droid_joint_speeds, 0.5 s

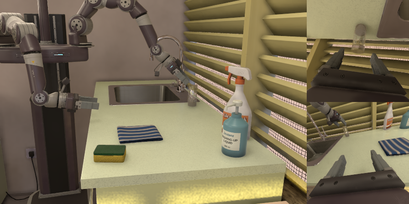R joints -27 89 3 74 -66 -74 -167, 428 222 993, 0 98 -17, 100 0 -1, 76. L joints 66 35 50 69 1 -19 -1, 287 704 1048, 28 65 -71, -92 39 0, 80. Torso joints 903. Camera 1645 145 1315, -93 26 -26, 27 96 0

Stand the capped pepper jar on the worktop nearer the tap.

[0.00, 0.00, 0.00, -0.01, 0.00, 0.00, 0.01, 0.19, 0.00, -0.38, 0.07, 0.32, 0.01, -0.01, 0.00, 0.15, 0.000]
